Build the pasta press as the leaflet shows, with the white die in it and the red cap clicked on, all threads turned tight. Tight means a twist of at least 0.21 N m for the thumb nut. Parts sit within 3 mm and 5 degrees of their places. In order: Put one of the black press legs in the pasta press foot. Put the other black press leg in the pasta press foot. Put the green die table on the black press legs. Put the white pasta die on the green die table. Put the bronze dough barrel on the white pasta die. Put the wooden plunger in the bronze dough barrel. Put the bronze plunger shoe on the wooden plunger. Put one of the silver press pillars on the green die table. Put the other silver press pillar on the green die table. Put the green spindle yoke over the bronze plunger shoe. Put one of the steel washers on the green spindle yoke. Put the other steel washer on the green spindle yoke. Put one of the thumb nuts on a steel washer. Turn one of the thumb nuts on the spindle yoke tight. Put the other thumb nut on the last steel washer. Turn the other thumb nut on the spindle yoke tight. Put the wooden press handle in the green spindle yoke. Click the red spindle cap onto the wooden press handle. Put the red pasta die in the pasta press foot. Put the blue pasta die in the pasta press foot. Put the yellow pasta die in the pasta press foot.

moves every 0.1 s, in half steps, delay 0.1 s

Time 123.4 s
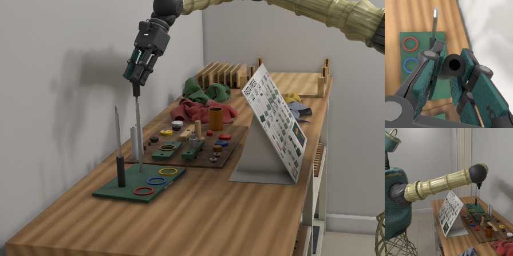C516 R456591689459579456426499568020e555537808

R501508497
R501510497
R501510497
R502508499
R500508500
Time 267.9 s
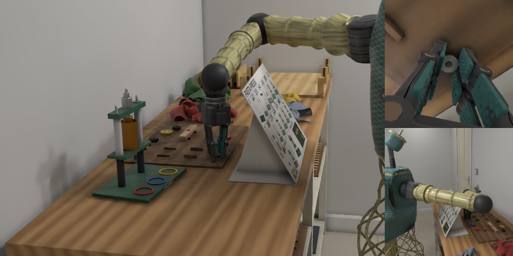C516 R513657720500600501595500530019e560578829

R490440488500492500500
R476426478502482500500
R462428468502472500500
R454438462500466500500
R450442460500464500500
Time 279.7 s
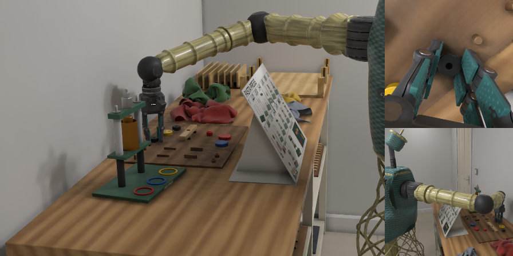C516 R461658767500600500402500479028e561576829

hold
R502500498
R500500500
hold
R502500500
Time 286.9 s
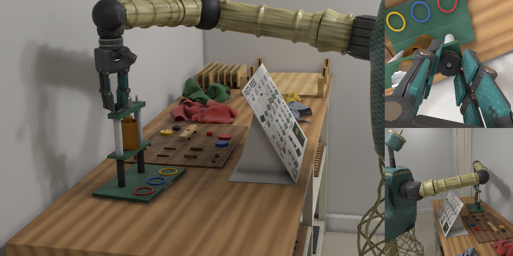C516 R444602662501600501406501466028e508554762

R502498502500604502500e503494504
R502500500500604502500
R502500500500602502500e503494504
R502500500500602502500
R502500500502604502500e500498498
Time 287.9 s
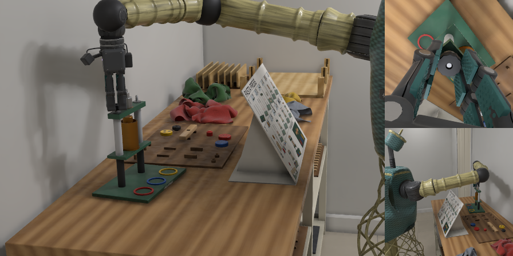C516 R444602662500600501502499600028e509550762

R502500500502604500500e502490498
R502500500502604500500e499496496
R502500500502602500500
R502500500500602500500e499490494
R502500500502596500500
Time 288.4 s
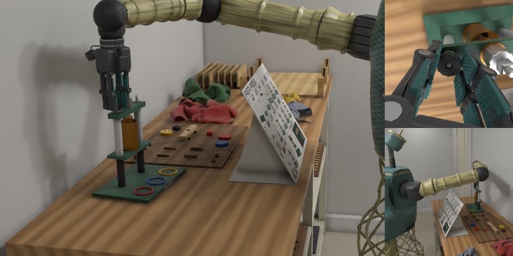C516 R444603661500600501584499555028e509548762

R502500500502560500500
R502500500500520500500
hold
hold
R502500500500458500510e498512502
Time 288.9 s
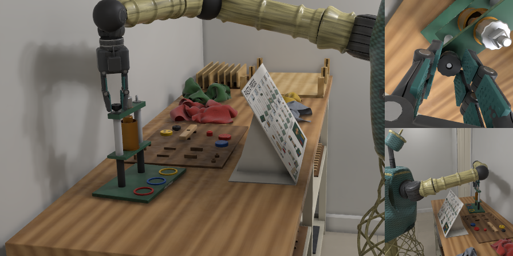C516 R444603661500600502598500521028e510546761

R502500500500416498500
R502500502500402498500e498510502
R502496500500400500500e498510502
R502498500500400500500
R500500498500400500500e498510500
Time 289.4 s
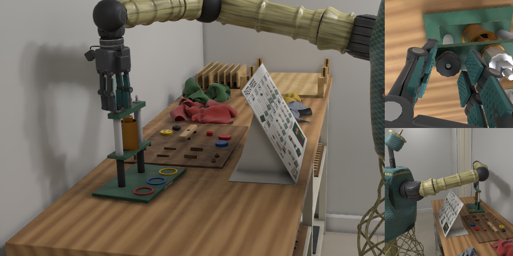C516 R444603662500600501555499584038e509549762

R500498498500400500500
R502500500500400500500e498510500
R502500500500400500500
R500500500500400500500e498510500
R500496498500400500500
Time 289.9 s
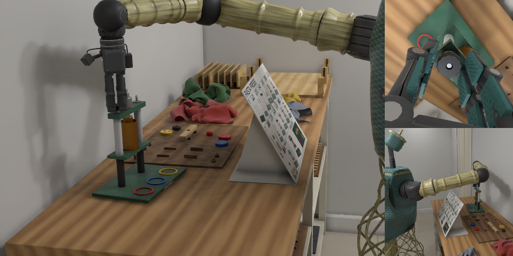C516 R444603662500600501464499593038e509551762

R502500498500400500500e498510500
R502500500500400500500
R502500500500400500500e498510500
R502498500500402500500
R502500500500402500500e498510500
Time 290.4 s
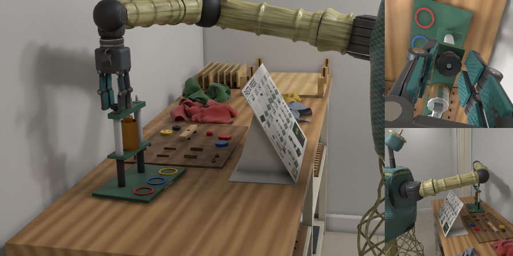C516 R444603662500600501403500525038e508553762

R500498500500402500500
R500500500500400500500e498508498
R500498498500398500500
R502500498500400500500e498510498
R502498500500400500500
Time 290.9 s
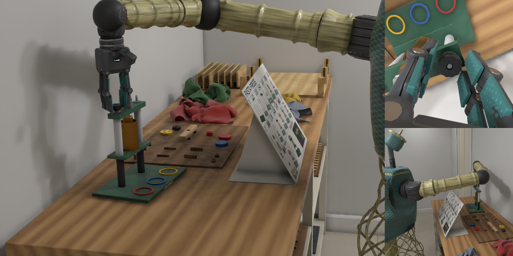C516 R444602662500600501423501436038e508555762

R502500500500400500500e498508498
R500498500500402500500
R500500500500400500500e497504496
R502498498500400500500e497506496
R502498498500402500485
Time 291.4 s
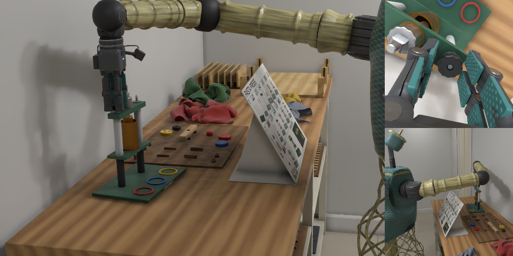C516 R444603662500600501508501400038e508557762

R502500500500454500500e502482500
R502500500500534500500
R500500500500584500500
R500500500502600500500
R500500500502602500494e502492500
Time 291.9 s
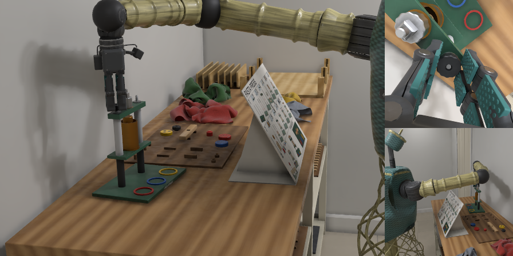C516 R444603662501600501499501400028e508552762

R500500502500600502500
R500500502502602502500e502496502
R500500502502602500500
R500500500502600500500e502494500
R502500502502600500500
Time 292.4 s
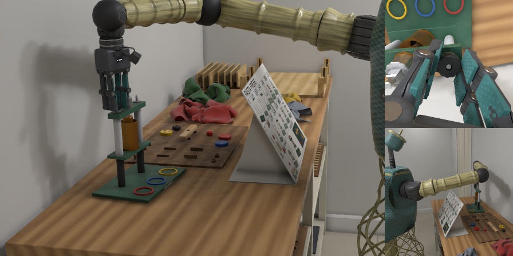C516 R444603662501600501418501443028e509550762

R502500502502600500500e502492502
R502500502502598500500
R502500502502600500500e502492500
R502500502502602500500
R502500502502600500500e499494496
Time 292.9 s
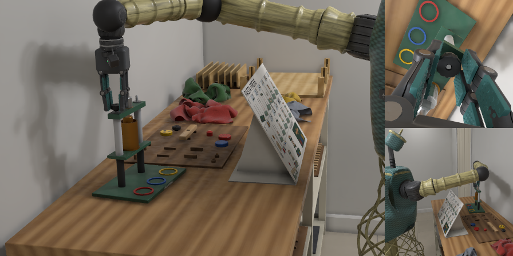C516 R444603662500600501406500533028e509547762

R502500502502600500500
R502500502502600500500e502492498
R502500502502600500500
R502500502502600500500e502490498
R502500502502600500500
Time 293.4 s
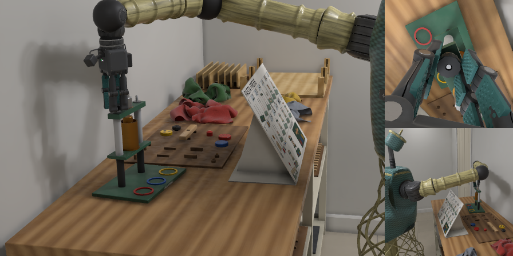C516 R444603662500600501473499596028e510545762

R502500502502600500500e502490498
R502500502502600500500
R502500502502598500500e502492498
R502500500502600500500
R502500500502602500500e501490496
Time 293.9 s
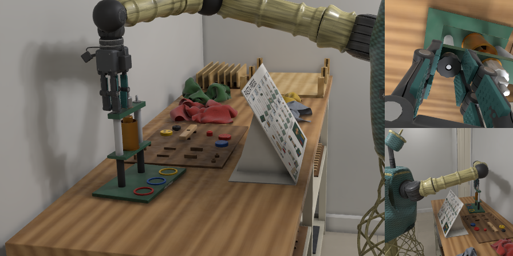C516 R444603662500600501562499579028e511542761

R502500500502600500500
R502500500502588500500e502492498
R502500500502550500500
hold
hold
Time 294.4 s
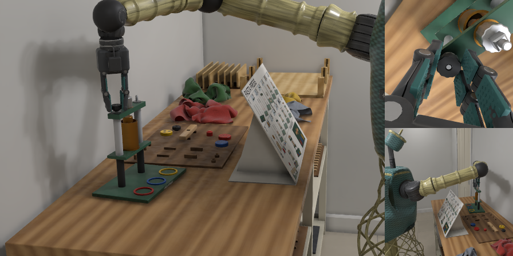C516 R444603662500600501598500521028e511540761

R502500500502458500510
R502500500502416500500e498510502
R502498500500402500500
R500498500500400498500e496514501
R500498500502398498500
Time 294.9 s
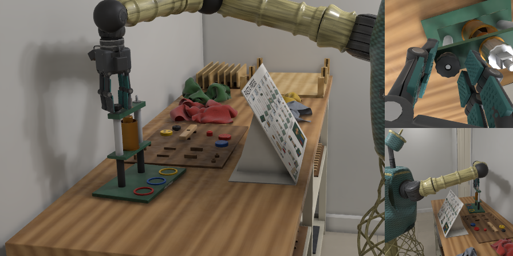C516 R444603662500600501570499572038e510542761

R502500498500400500500e496514501
R502498498500400500500
R502500500500400500500e498512502
R500498500500400500500
R500500500500400500500e496514501
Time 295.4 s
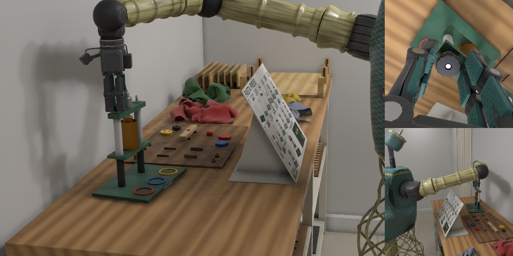C516 R444603662500600501482499598038e510545762

R502500500500402500500
R502500500500402498500e498512502
R502498498500400500500
R500500498500400500500e498510500
R502498498500400500500
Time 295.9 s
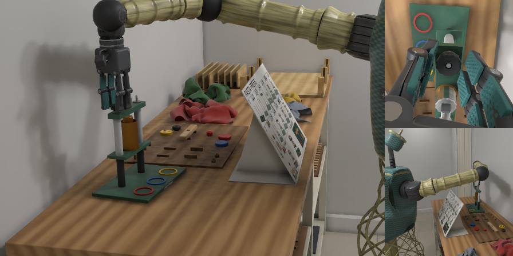C516 R444603662500600501410500543038e509548762

R502500500500400500500e498512502
R502498500500400500500
R500500500500400500500e498510500
R502498498500402500500
R502500498500402500500e498508498
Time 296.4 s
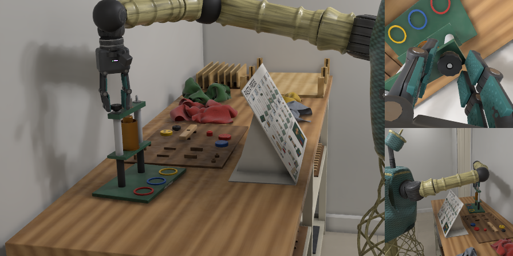C516 R444603662500600501413501451038e509550762

R502498498500400500500e498512500
R500500500500400500500
R500500500500400500500e498508498
R502500500500400500500
R502500500500400500500e498508500
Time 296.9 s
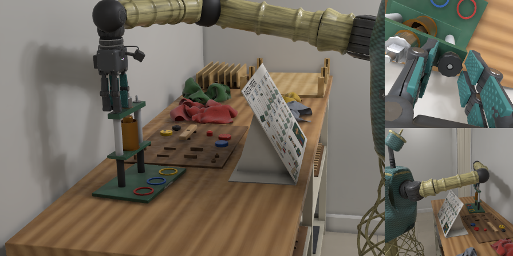C516 R444603662500600501488501401038e509552762

R502498498500400500485
R502500498500454500500
R502498498500536500500e500502500
R502498500502586500500
R502498500502600500500e499496496
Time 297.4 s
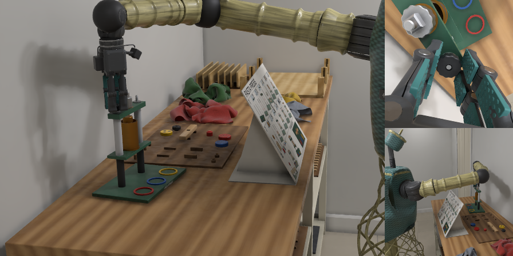C516 R444603662500600501517501402028e508553762

R502498500500600500494
R502498502500600502500e503492504
R502498502502600502500
R502498502502600500500e502494502
R502498500500600500500
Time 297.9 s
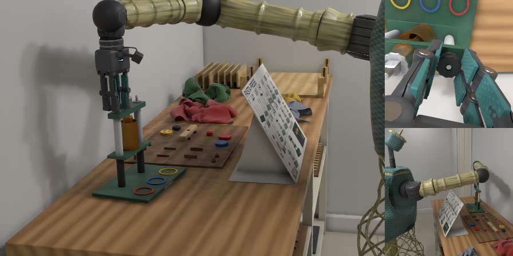C516 R444603662500600501430501429028e509551762

R502498500502600500500e502494500
R502498502502600500500
R502498502500598500500e502492502
R502498502502598500500
R502498502502600500500e502492500
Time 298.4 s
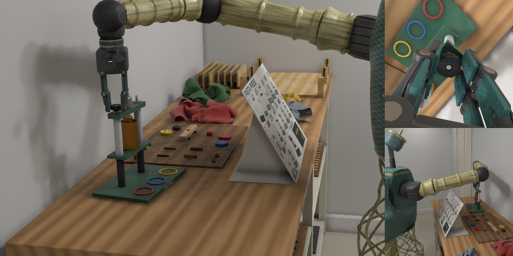C516 R444603662500600501401500515028e509548762

R502498502502600502500
R502498502502602500500e502492500
R502498502502600500500
R502498502502600500500e502492500
R502498502502600500500
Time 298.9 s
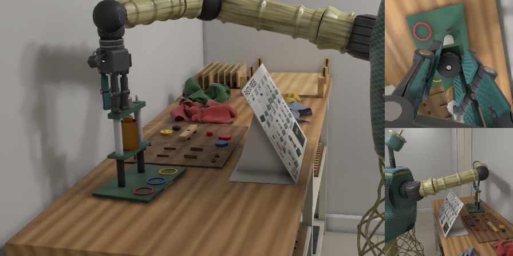C516 R444603662500600501455499589028e510546762

R502498502502598500500e502490498
R502498502502600500500
R502498502502600500500e501490496
R502498502502600500500
R502498500502600500500e501488496
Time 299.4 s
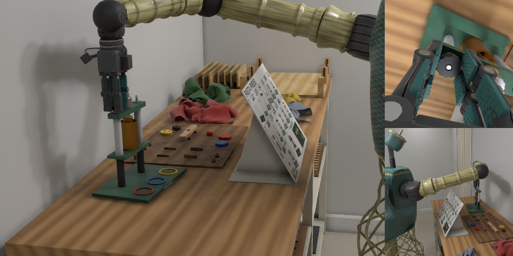C516 R444603662500600501546499589028e510543762

R502498500502600500500
R502498500502600500500e501488496
R502498500502588500500
R502498500502550500500
R502498500502514500500
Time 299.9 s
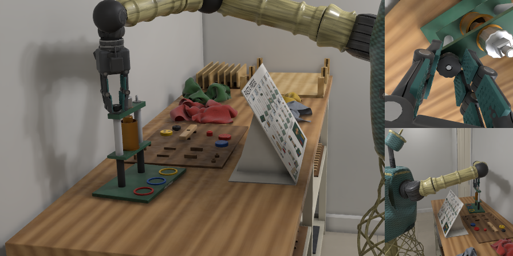C516 R444603662500600501597500523028e511540761

hold
hold
R502498500502458500510e498510500
R502498500502416500500
R502498500502402498500e496514499
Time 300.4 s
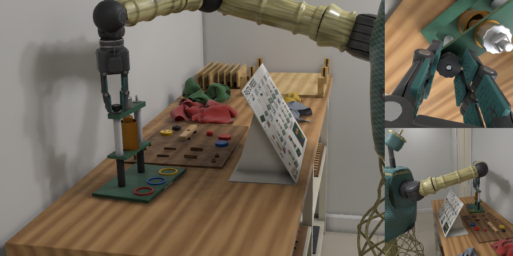C516 R444603662500600502591500541034e511541761

R502498500500400498500
R500502500500400500500e499514506
R500500500500400500500
R502498500500400500500e496514501
R502498498500400500500
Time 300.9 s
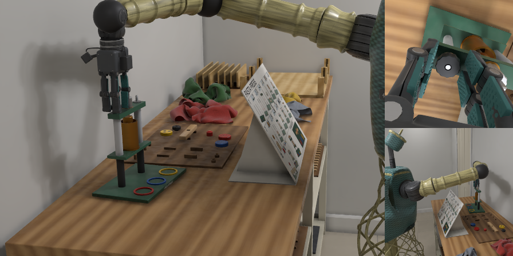C516 R444603662500600501520499598038e510545762

R502500500500400500500e498510502
R500500500500400500500
R500500500500402498500e498510500
R502498498500400500500e496514499
R502498498500400500500
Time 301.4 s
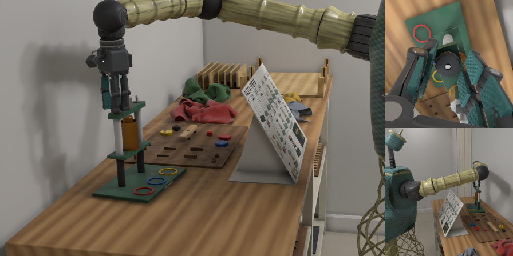C516 R444603662500600501432500573038e510547762

R502500500500400500500e498508500
R502498498500400500500e498510500
R502500498500400500500e495512497
R500500500500402500500
R500500500500400500500e498510500
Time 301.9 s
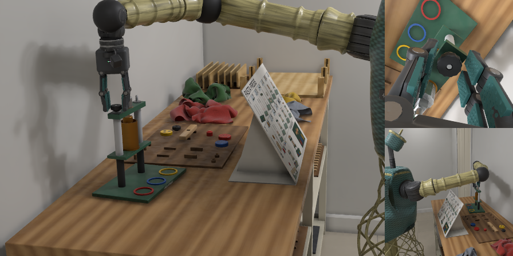C516 R444603662500600501401501487038e509550762

R502498500500400500500
R502500498500402500500e498510500
R502498498500400500500
R502498500500400500500e498508498
R502498500500402500500
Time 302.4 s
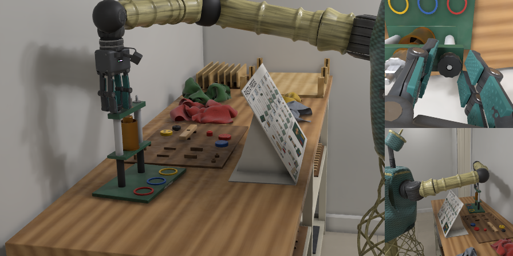C516 R444603662501600501453501412038e509552762

R502500500500400500500e498510500
R500500498500400500500
R500500498500400498485e497506496
R502498498500454500500
R502498500500534500500e500504502
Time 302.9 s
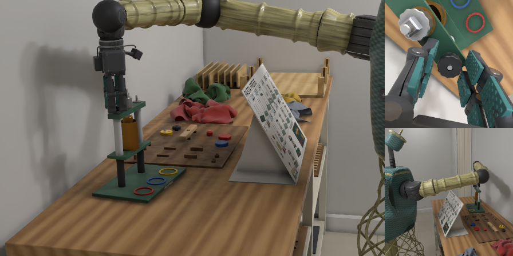C516 R444603662501600501539501408029e508553762

R502500502500586500500
R502500502502600500500e502494502
R502500500502602500493
R502500500502602502504e502494502
R502500500502602502500
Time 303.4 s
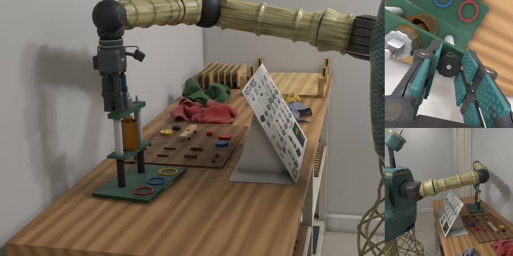C516 R444603662501600501462501407028e509552762

R502500502500602500500e500492498
R502500502500600500500
R502500502500600500500e500494498
R502500502502602500500
R502500500502602500500e502492500
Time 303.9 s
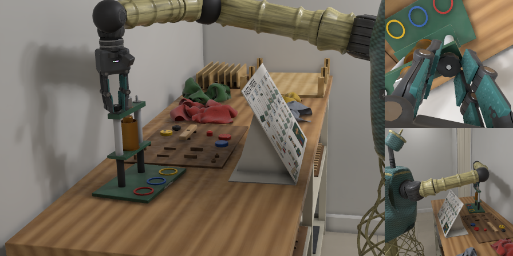C516 R444603662500600501403500477028e509549762

R502500500502600500500e500498498
R502500502502600500500
R502500502502600500500e502490500
R502500502502600500500
R502500502502600502500e502490498
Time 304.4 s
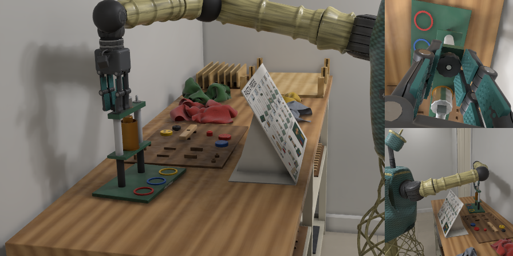C516 R444603662500600501425500566028e510547762

R502500500502600502500
R502500500502600500500e502492498
R502500500502602500500
R502500502502600500500e502490498
R502500502502598500500
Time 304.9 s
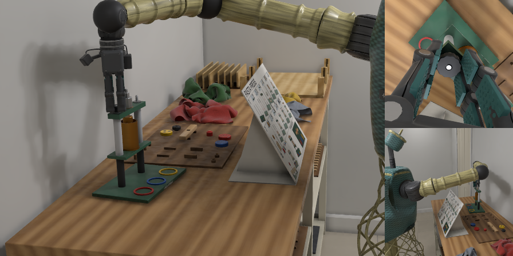C516 R444603662500600501510499599028e510544762

R502500502502600500500e499492494
R502500500502600500500
R502500500502600500500e501490496
R502500500502600500500
R502500500502588500500e501490496
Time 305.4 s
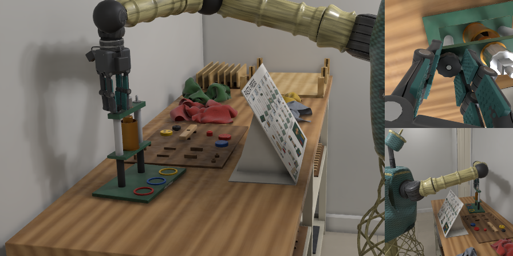C516 R444603662500600501587499550028e511541761

R502500500502550500500
hold
hold
R502500500500458500510
R502500502500414500500e496512501
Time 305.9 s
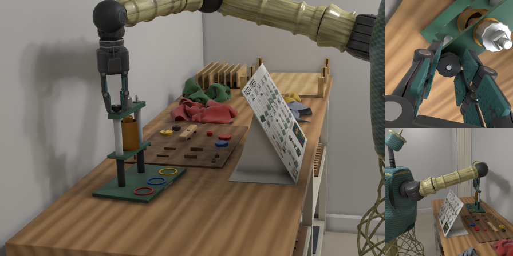C516 R444603662500600502597500524028e511541761

R502500502502398500500
R500498500500398500500e496514501
R500498498500400498500
R502500498500402498500e496514501
R502498498500400500500
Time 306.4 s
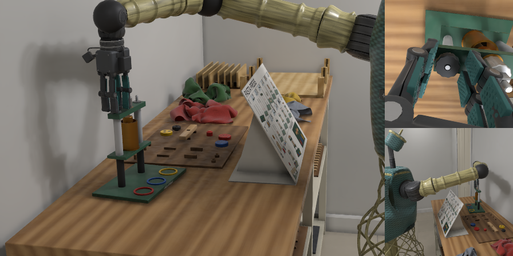C516 R444603662500600501538499593038e510544761

R500500500500400500500e498512502
R500498500500400500500
R502500500500402500500e499514504
R502498500500400500500
R502500500500400500500e498512502
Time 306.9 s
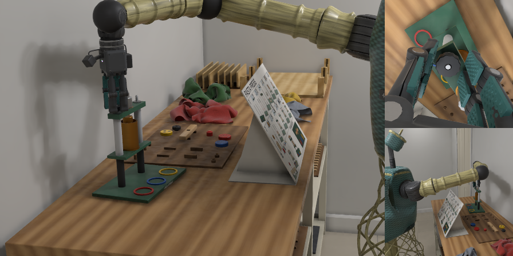C516 R444603662500600501447499585038e510547762

R502500498500400500500
R500500498500400500500e498510500
R500498498500400500500
R502500500500400500500e498508500
R502498500500400500500e498512502
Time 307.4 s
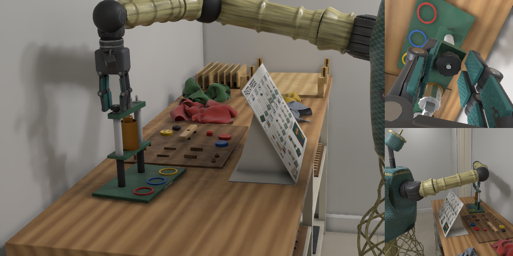C516 R444603662500600501400500506038e509549762

R502498500500400500500
R502500498500402500500e498508498
R502500498500402500500
R500500498500400500500e498508498
R500496498500400500500e498512500
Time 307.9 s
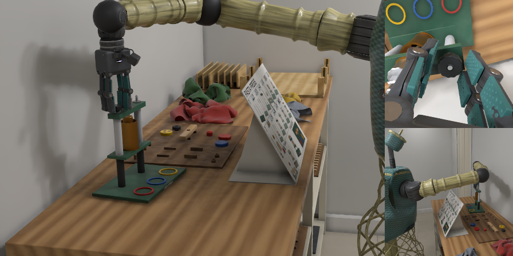C516 R444603662500600501437501423038e509551762

R502498500500400500500
R502500500500402500500e498508498
R502500500500400500500
R502500500502402500485e498508498
R502498498500452500500
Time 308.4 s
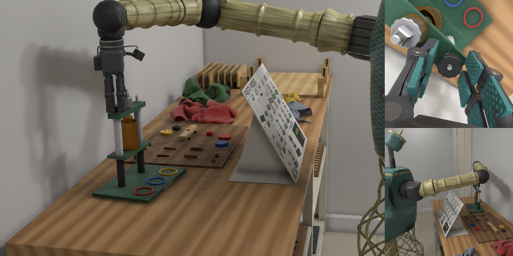C516 R444603662500600501526501403038e508554762

R502500498500534500500
R500500500500586500500e500496498
R500500500500600500500
R500500500500602500493e502492502
R500500502500602500504e500496500
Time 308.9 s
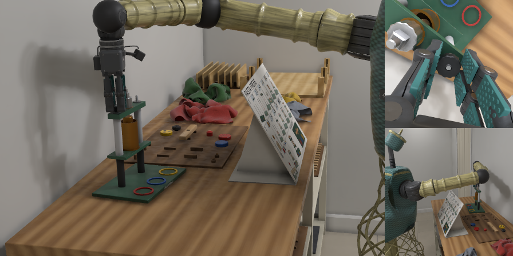C516 R444603662501600501480501402028e509552762

R500500502502600500500
R500500502502600502500e502490500
R500500502502602502500
R500500502502600500500e502492500
R500500502500600500500e500496500
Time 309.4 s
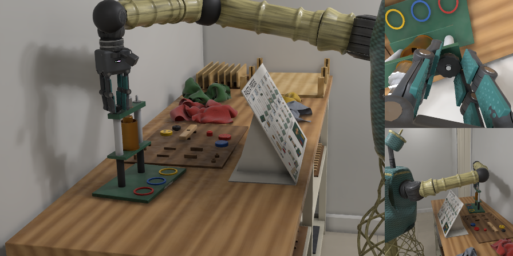C516 R444603661500600501409501460028e509550762

R500500502500600500500
R502500502502600500500e502492500
R502500502502600500500
R502500502502600500500e502492500
R502500502502600500500
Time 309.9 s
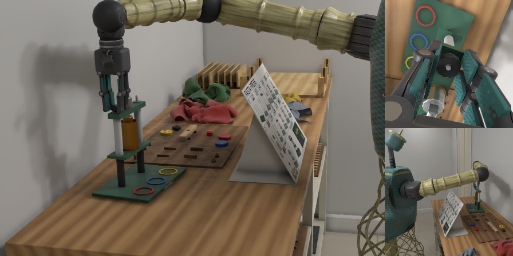C516 R444603662500600501414500550028e509548762

R502500502502602500500e502492500
R502500502502602500500
R502500502502600500500e502492500
R504500501502600500500
R504500501502600500500e502492498
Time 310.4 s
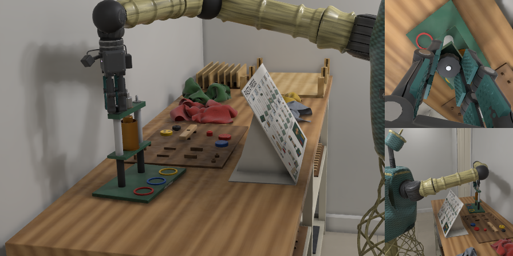C516 R444603662500600501491499600028e510545762

R504500501502600500500
R504500499502600500500e501490496
R504500499502602500500
R504500499502600500500e502490498
R502500500502600500500
